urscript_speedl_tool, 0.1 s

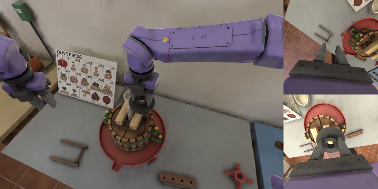R 1 395 287, 1 100 -1, 93 -1 -36, 46. L -330 392 265, 0 100 0, 98 0 17, 32. Base. Head 0 52. Camera 754, 0 79 62, 100 0 0

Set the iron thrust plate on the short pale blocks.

speedl(in_tool([-0.034, -0.106, 0.030, 0.00, 0.00, 0.00]), a=5) # right
rq_move(158) # right
speedl(in_tool([0.000, 0.000, 0.000, 0.00, 0.00, 0.00]), a=5) # left
rq_move(168) # left
set_base([0.000, 0.000, 0.00])
set_head([0.00, 0.00])
